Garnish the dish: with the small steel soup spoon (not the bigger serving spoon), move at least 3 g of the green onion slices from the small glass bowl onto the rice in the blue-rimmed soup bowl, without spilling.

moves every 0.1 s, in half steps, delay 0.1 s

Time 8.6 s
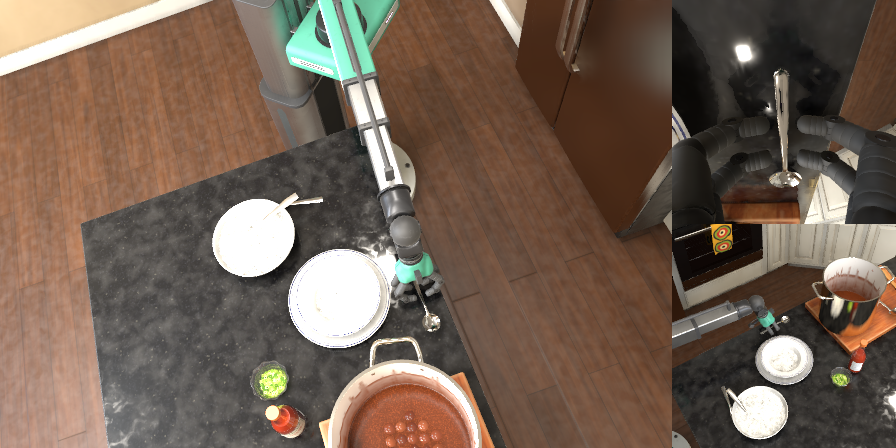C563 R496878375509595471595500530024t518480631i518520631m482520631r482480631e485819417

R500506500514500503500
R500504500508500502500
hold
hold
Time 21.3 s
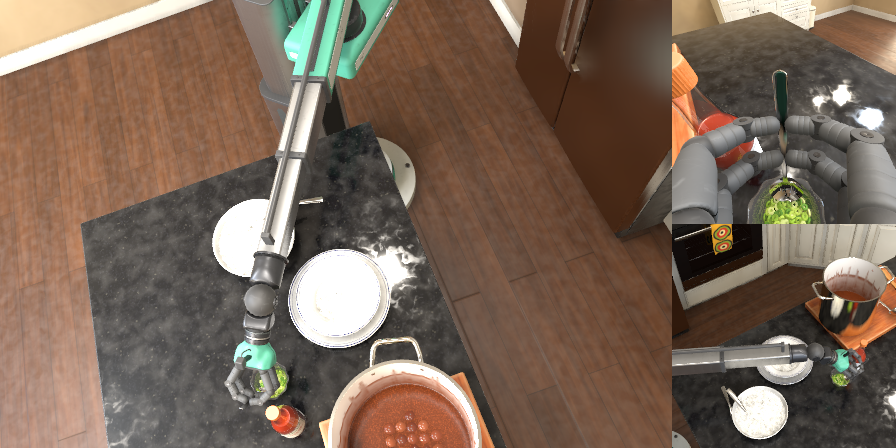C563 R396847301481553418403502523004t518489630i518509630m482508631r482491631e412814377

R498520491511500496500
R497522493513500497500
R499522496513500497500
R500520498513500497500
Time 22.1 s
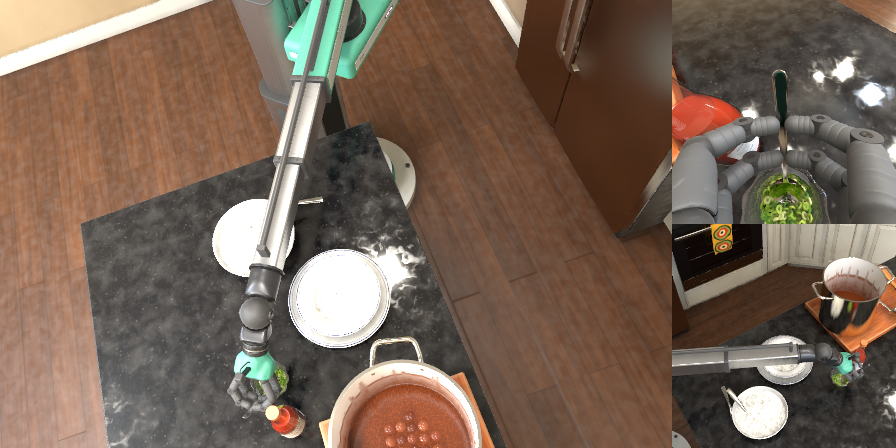C563 R396855301484568428403503524004t518489630i518509630m482508630r482491631e410814370

R506500520
R508496520498500502500
R506492520496500501500
R504488519493500503500
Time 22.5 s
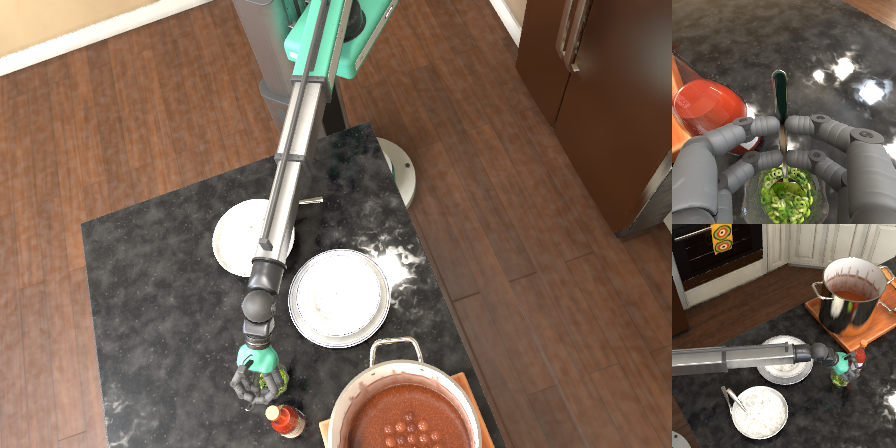C563 R397855305484567428403502524004t518489630i518509630m482508631r482491631e411814374

R504486517491500502500
R505486515491500502500
R502490509
hold
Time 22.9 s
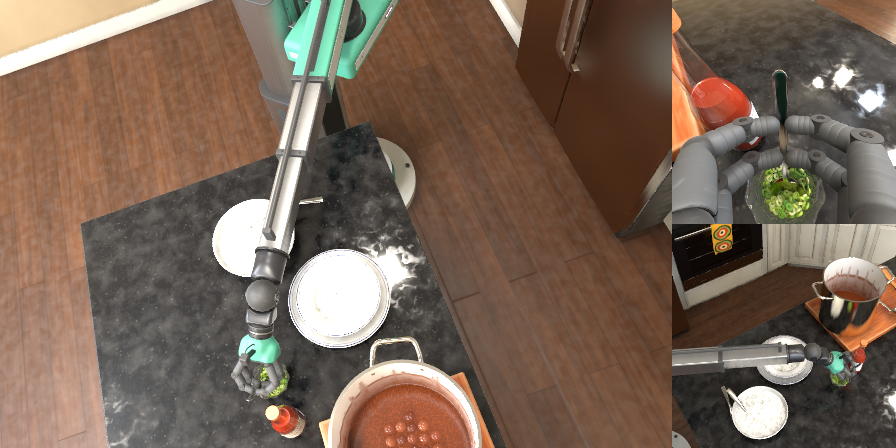C563 R398852309483563424403502524004t518489630i518509630m482508631r482491631e412814380

hold
hold
hold
R500496500
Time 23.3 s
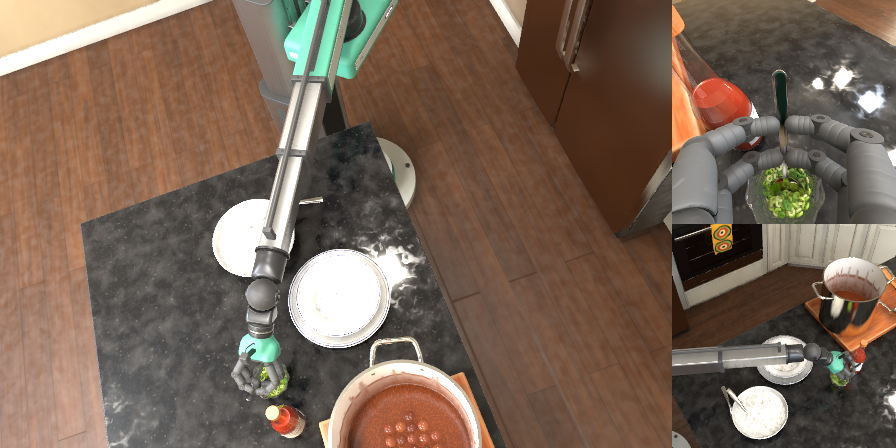C563 R398852309483562424403502524004t518489630i518509630m482508631r482491631e413814380

R500484500e500484500
R500468500e500470500
R500454500e502460502
R500444500e501456506
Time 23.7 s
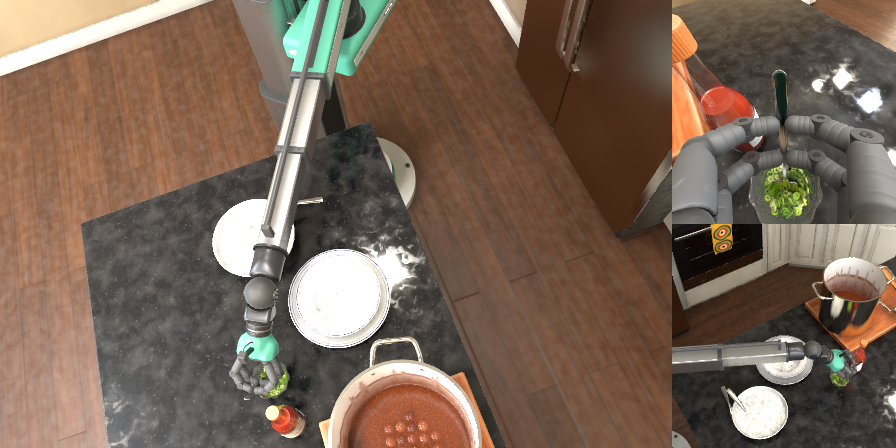C563 R398847309483562424403502524004t518489630i518509630m482508631r482491631e412810380

R500442500e503456507
R500448500e501456504
R500450500e502458502
R500450500e500458502
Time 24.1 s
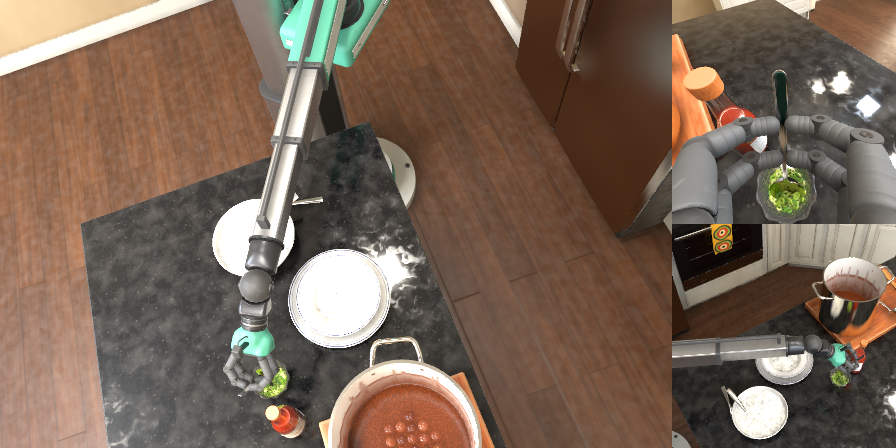C563 R398836309483561423403502523004t518489630i518509630m482508631r482491631e413800381

R500458500e500458498
R500474500e499468496
R500490500
hold
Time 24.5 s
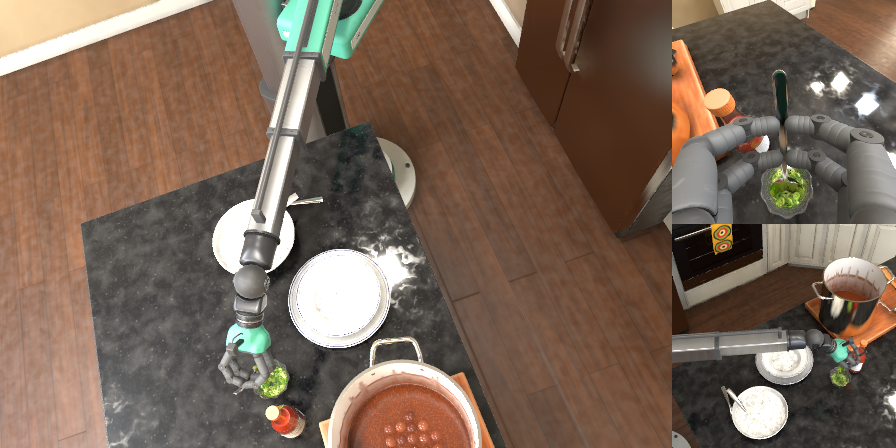C563 R398829309483563424403502524004t518489630i518509630m482508631r482491631e413791380

hold
hold
R499510496507500497500
R496522489513500497500
R492532482522500495500
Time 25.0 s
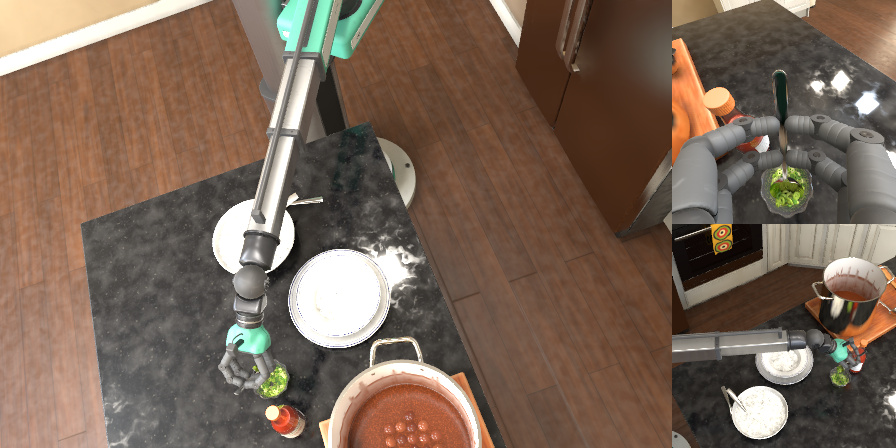C563 R398830309483564425403503524004t518489630i518509630m482508631r482491631e412791379

R488540481528500492500
R483544482533498491500
R481546486535498491500
R477544493535498491500
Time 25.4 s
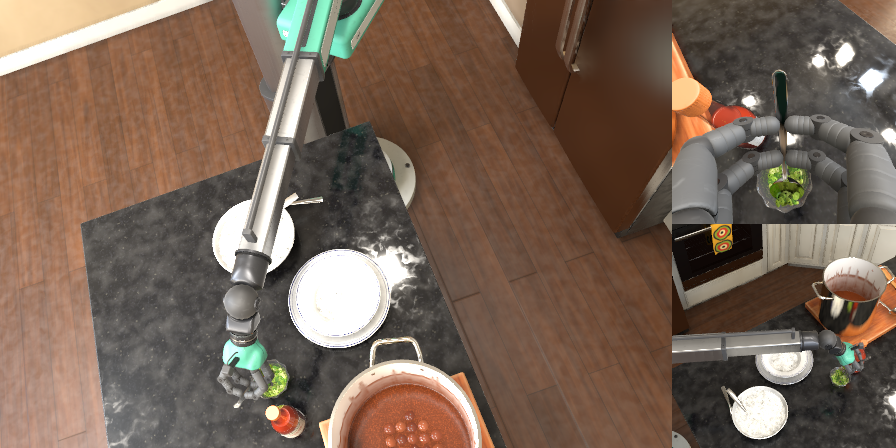C563 R395839305488578439403503524004t518489630i518509630m482508631r482491631e407790367

R479538502535496491500
R489532512535494491500
R505526522532492493500t500502498i500495497r500504498
R533516534524488495500
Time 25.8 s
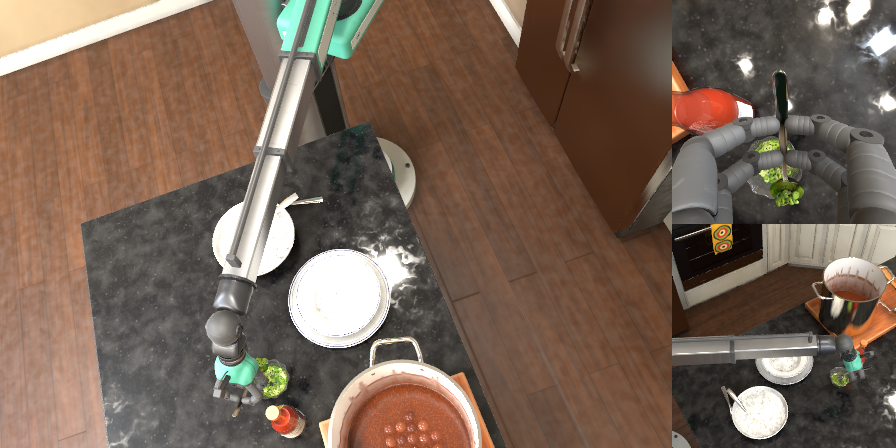C563 R392847306495592462402503521004t518489630i518509630m482508631r482491631e400791354

R560508546513482499500
R574502553504480499500
R577500550500480500500
R576500547500480500500t500504498i500494496m500494496r500506497
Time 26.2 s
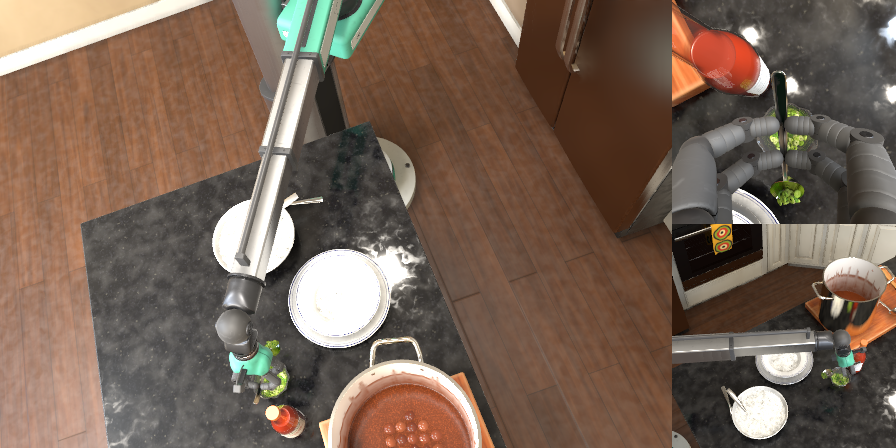C563 R403850316501596472401503510004t518489630i518509630m482508631r482491631e407791357

R576500547500480500500
R576500545500480500500t500505497i500492495m500492495r500507496
R576500545500482500500i500491495r500508496
R576498547497482497500
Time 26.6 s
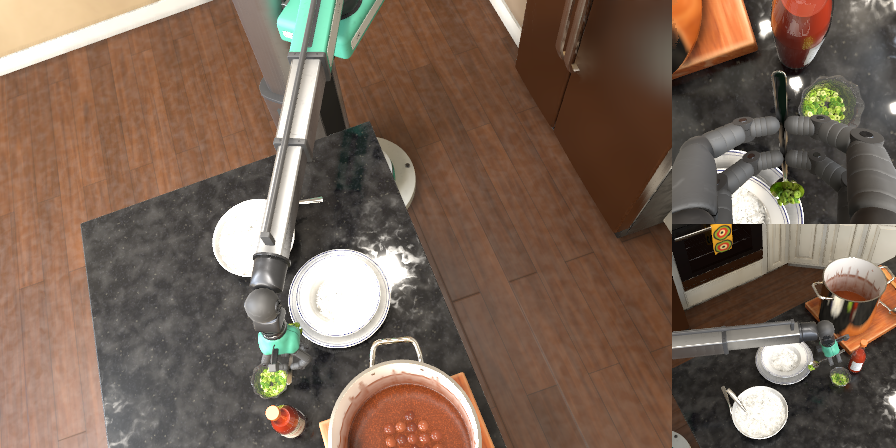C563 R420850326504596472400503494004t518489630i518509630m482508630r482491631e420791368

R573494551490480498500t500506496i500490494m500490494r500509495
R570488554484482497500
R565482557479482495500
R555476555471484492500
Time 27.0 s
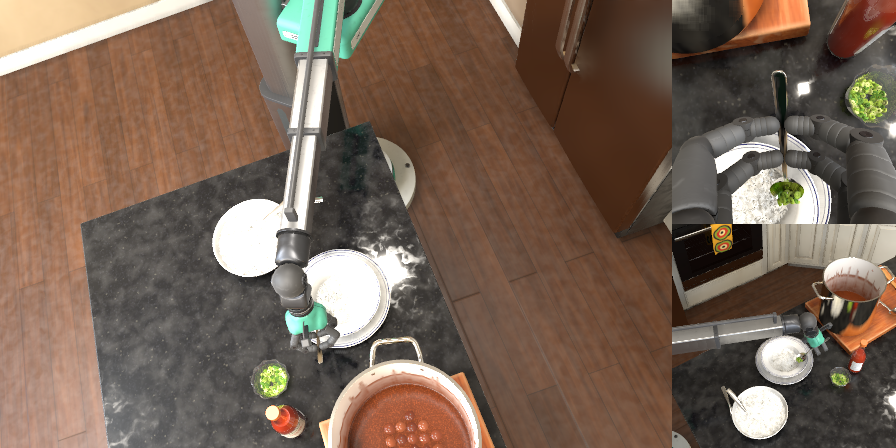C563 R437848337510594466402503480004t518489630i518508630m482508630r482491631e432791383

R544470551467486491500
R533464546467488491500
R524458540468490489500
R517454536468490487500
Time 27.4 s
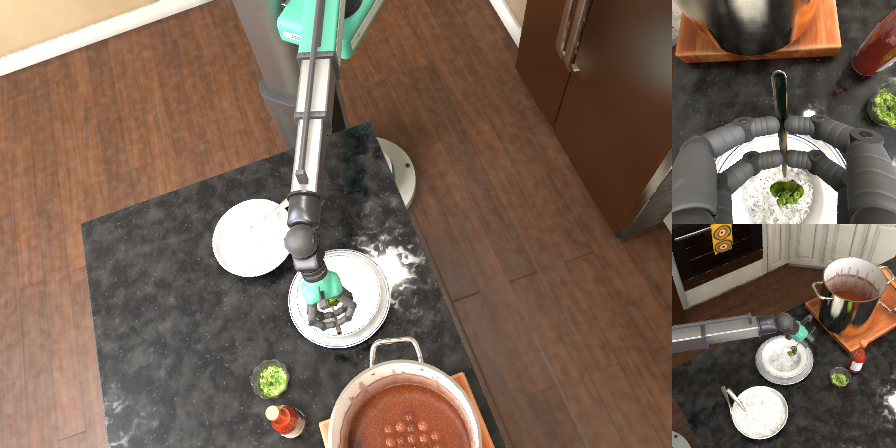C563 R447842348520583447405503468004t518489630i518508630m482508630r482491631e436791405

R513452536468490487500
R507448534466492488500
R501444533466492486500
R497444530468494487500
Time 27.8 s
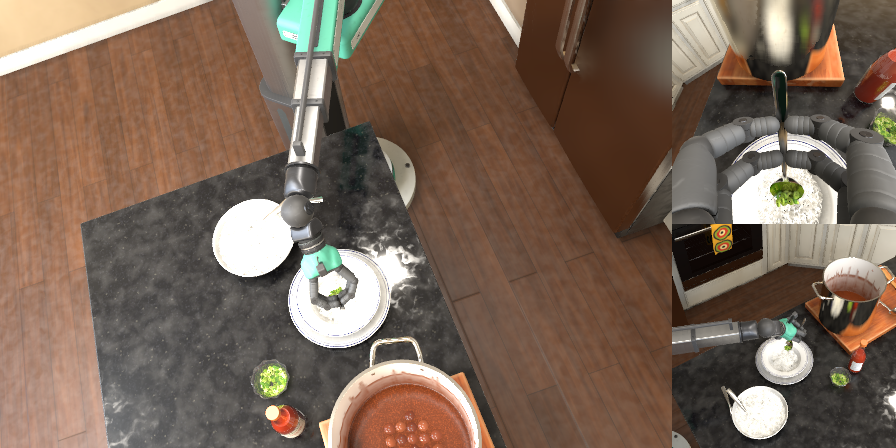C563 R451830355531565430408502461004t518489630i518508630m482508630r482491631e434791423

R494448527472496488500
R495458523477498491500
R495470515483498492500
R497484505
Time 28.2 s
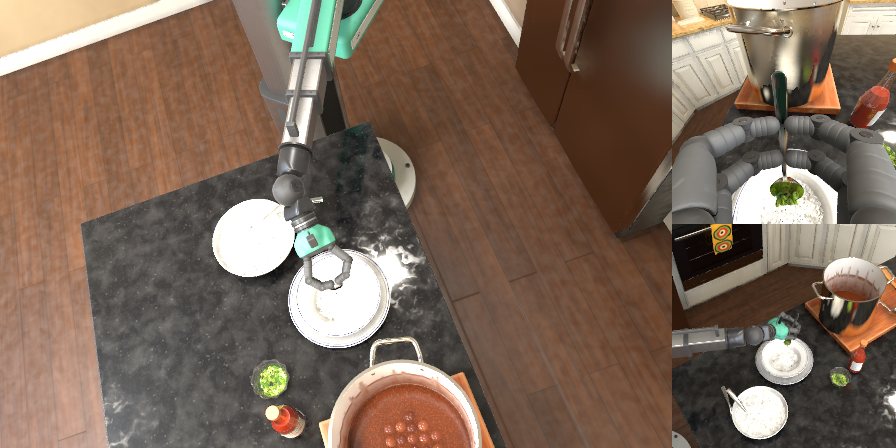C563 R450819361538546420409502458004t518489630i518508630m482508630r482491631e429791435

R500494502
R500498500500500500500
hold
hold
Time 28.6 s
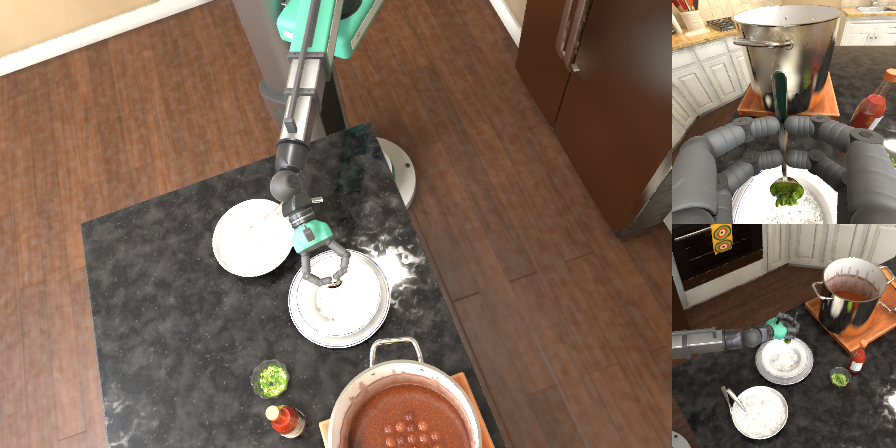C563 R449816362540542419410502457004t518489630i518508630m482508630r482491631e428790437

hold
R502510500e502512502
R502526500e502528502
R500542500e502538500
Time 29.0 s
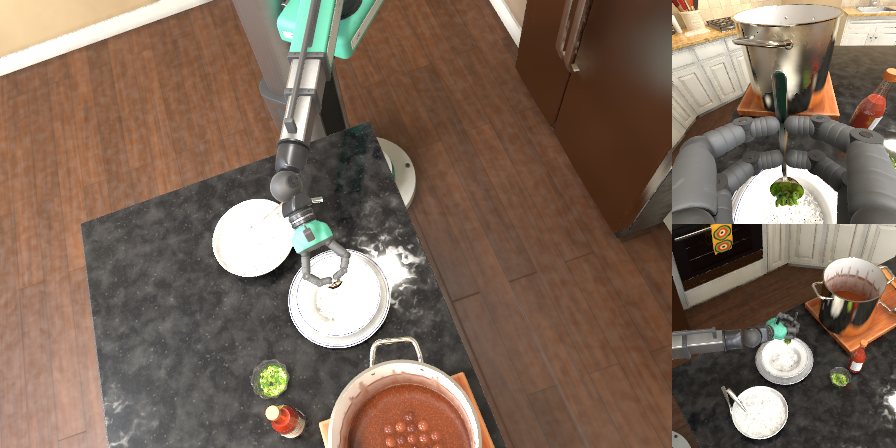C563 R450817362540542418410502457004t518489630i518508630m482508630r482491631e428791437

R500552500e500544498
R500556500e502544498
R500552500e502542498
R500548500e500542500
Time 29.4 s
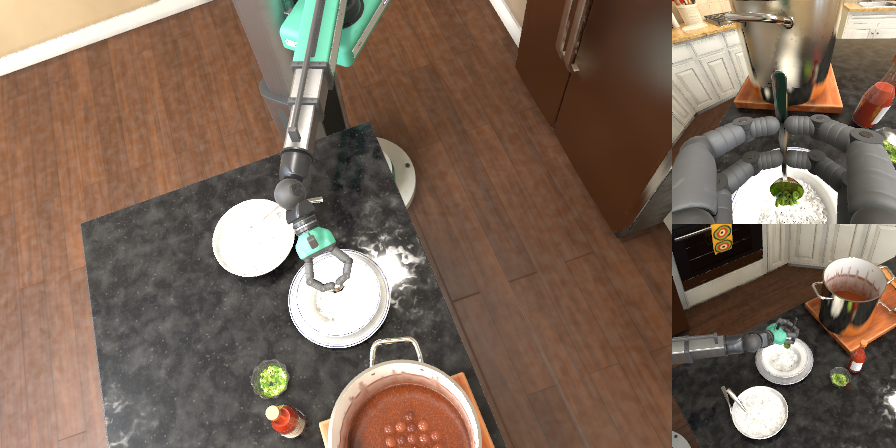C563 R450828362540543419410502457004t518489630i518508630m482508630r482491631e428801437

R500548500e500542500
R500546500e500542500
R500536500e499542504
R500520500e499526504
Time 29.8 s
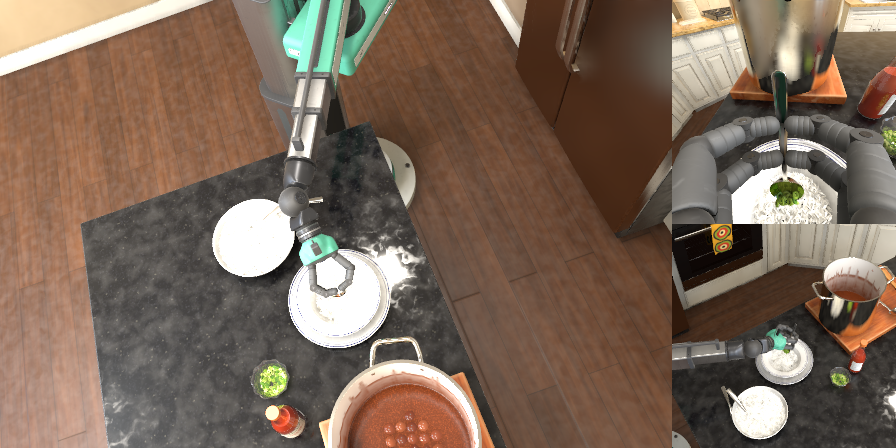C563 R450837362540543419410502457004t518489630i518508630m482508630r482491631e428811437

hold
hold
hold
hold
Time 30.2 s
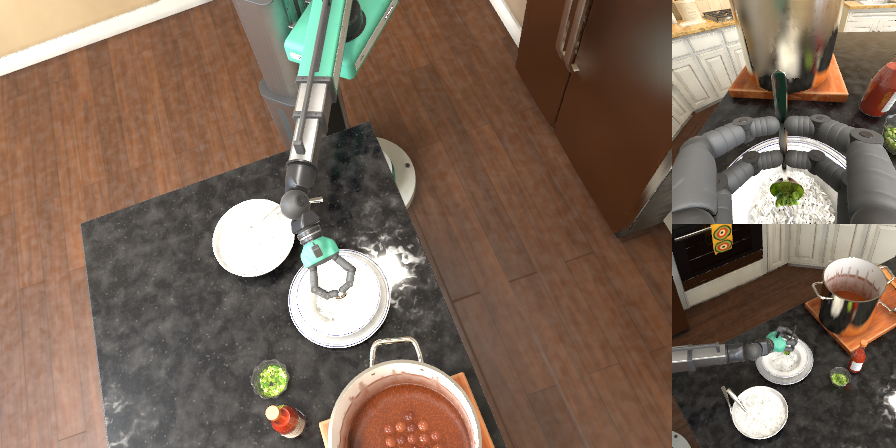C563 R450840362540542418410502457004t518489630i518508630m482508630r482491631e428814437

R497488505494500499500
R495474513487500495500
R491460521481500492500
R489450524476500489500
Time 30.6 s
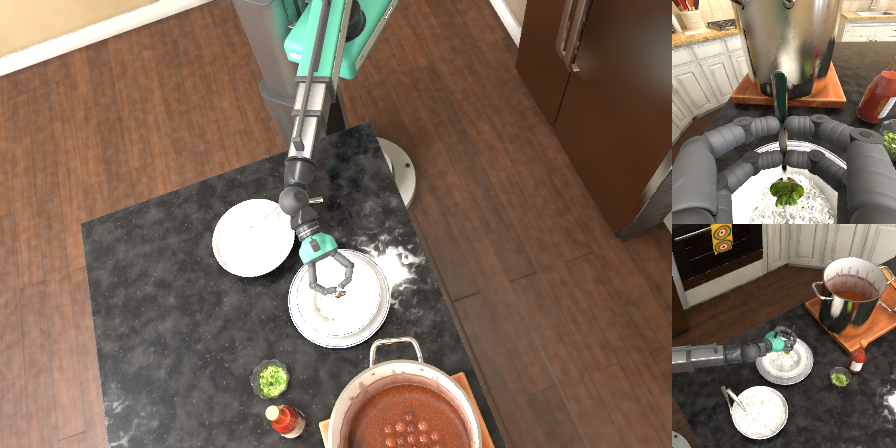C563 R449836364541535416410501457004t518489630i518508630m482508630r482491631e428814439

R486444526474500488500
R488440526472500488500
R490440526472500488500t500505497i500493496m500493496r500508496
R488438528472500488500t500502499i500496498m500496498r500505498
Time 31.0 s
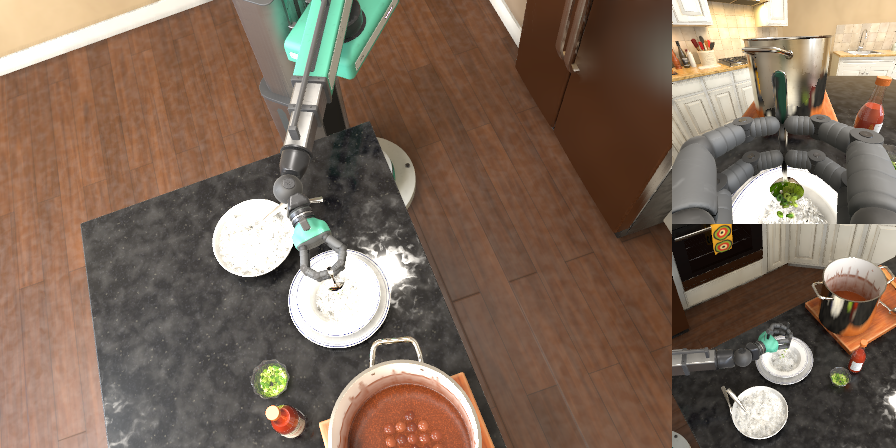C563 R446823369543515411410501457004t518489630i518508630m482508630r482491631e424814448

R486438528472500488500
R488438526472500488500
R491438525472500488500
R491438525472500488500
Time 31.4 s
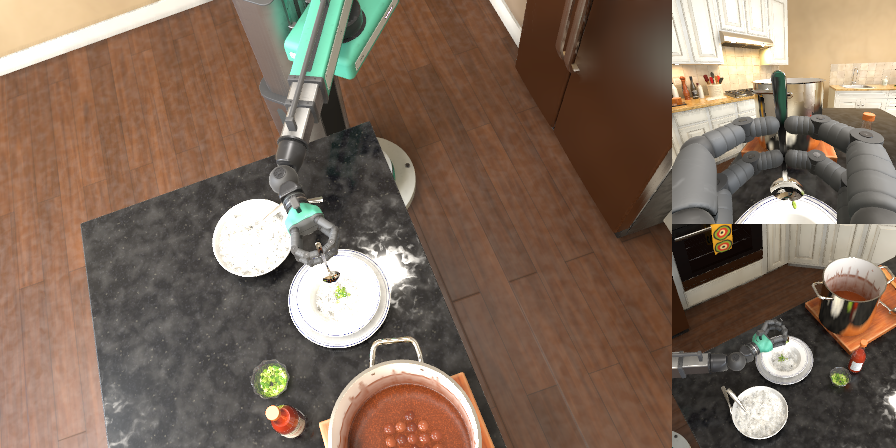C563 R444809375543492410410500457004t518489630i518508630m482508631r482491631e422814455

R489440524472500488500
R489444522474500488500
R492454519479500491500
R495466513483500492500
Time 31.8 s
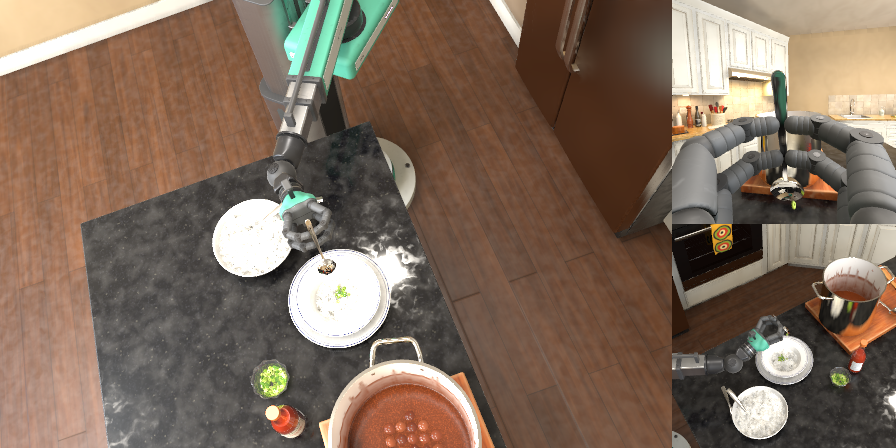C563 R441796381542471414410499457004t518489630i518508630m482508631r482491631e421814458

R496480507
hold
hold
R502500498
R504512493505500503500
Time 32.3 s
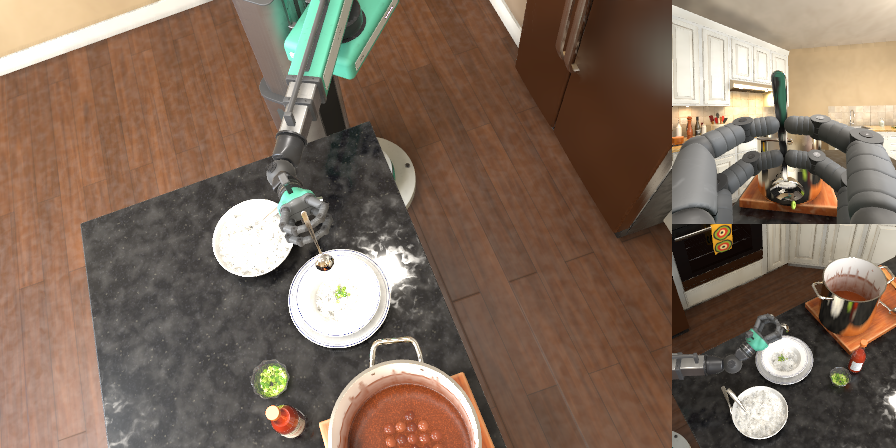C563 R441793382541466415410499457004t518489630i518508630m482508631r482491631e421814459

R505528487513500507500
R508546481523500509500
R511560476528500512500
R513572470531500515500
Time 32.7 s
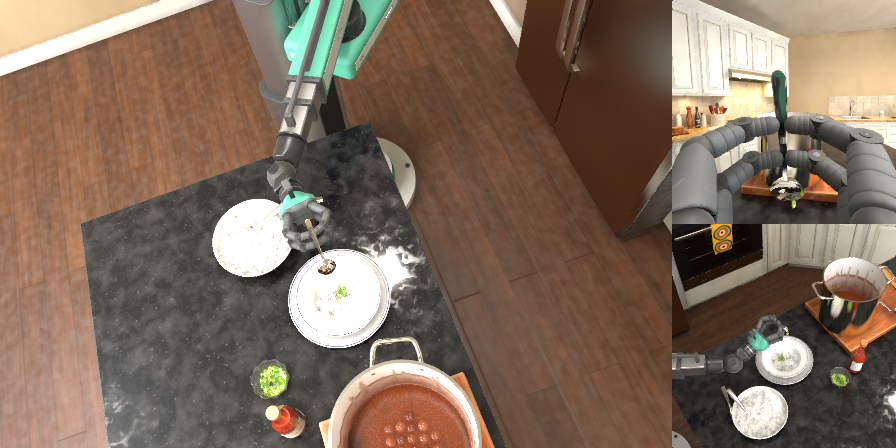C563 R442799379542475413410499457004t518489630i518508630m482508631r482491631e421814457

R514578466535500516500
R514580464536502514500
R511578461536504514500
R498570452532512513500
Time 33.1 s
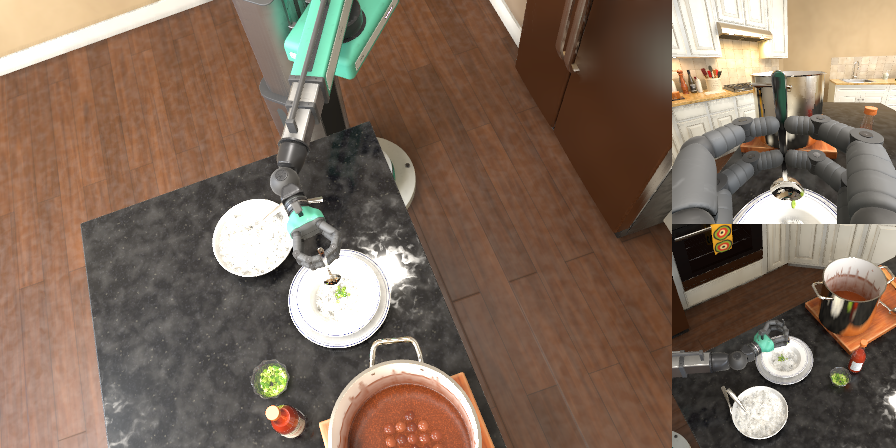C563 R445816372543503410410500457004t518489630i518508630m482508631r482491631e423814452

R485562446528522510500
R474552441525528508500
R466538439519532506500
R461526444514532503500
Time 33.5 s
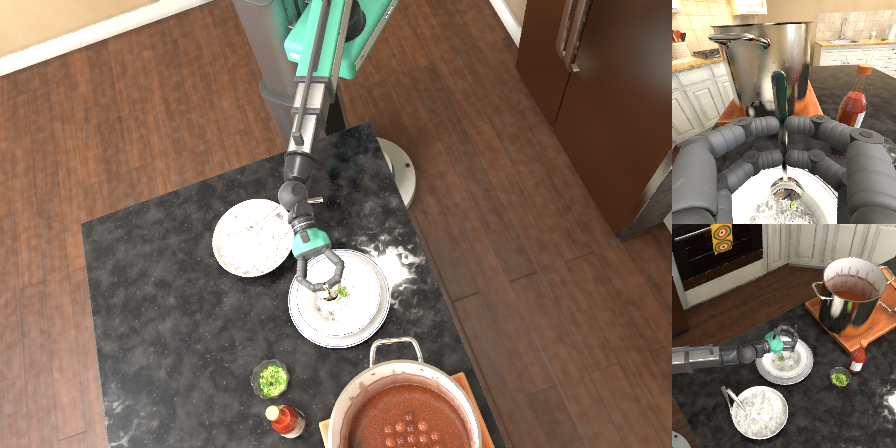C563 R442830360529525408404502471004t518489630i518508630m482508631r482491631e428814442

R463518453510532502500
R464512459506530501500
R467508462504526499500
R469506464502526498500
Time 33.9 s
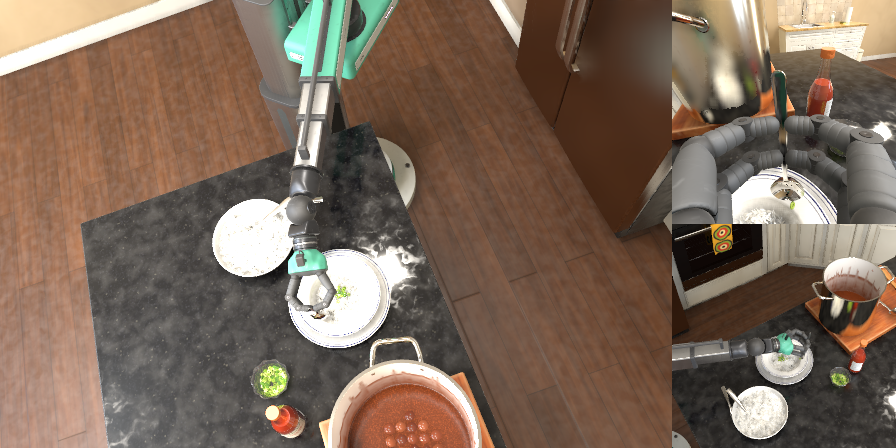C563 R433834349506533406400501494004t518489630i518508630m482508631r482491631e432814432

R468504466502526500500
R468502468502524500500
R468500470500524500500
R466500468500528500500
